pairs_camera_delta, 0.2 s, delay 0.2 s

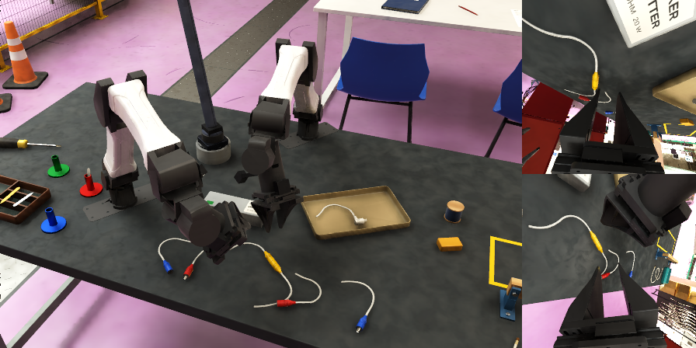R -41 111 1027, 65 45 62, 71 -64 -28, 30. L 28 117 1146, 20 97 16, 88 -25 40, 30. Camera 1680, 0 -81 -59

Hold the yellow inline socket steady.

R: position x=-23 y=+4 z=-16 rotation rx=+0.8 ry=+0.0 rz=-1.2 | L: position x=-24 y=+18 z=-5 rotation rx=+0.2 ry=+0.0 rz=+0.0
